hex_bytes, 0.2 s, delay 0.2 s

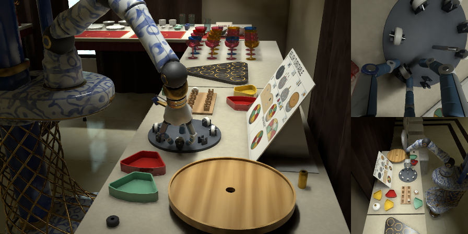R 3 537 1088, 5 94 33, 93 -16 32, 47, tips 0 -32 146, 27 16 147, -27 16 147. Base. Camera 574, -1 39 92, 100 2 0

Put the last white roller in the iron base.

9A48E6790800800800A65800800800800800800800800800800800800
